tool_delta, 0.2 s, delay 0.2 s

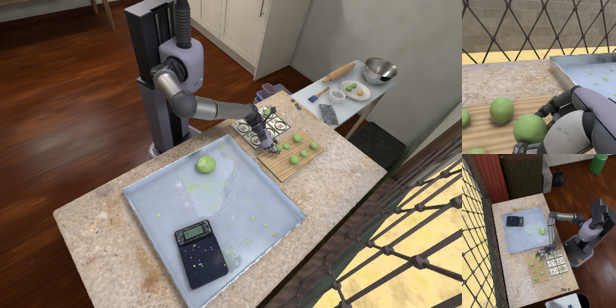R 287 800 622, 72 70 2, 3 0 -100, 22, tips 13 14 104, 13 60 105, 6 36 59, -8 34 53. Base. Camera 863, 8 81 58, 99 -10 0

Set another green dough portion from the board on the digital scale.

R509500491500500500497t500502499i500498500m500500501r500500500
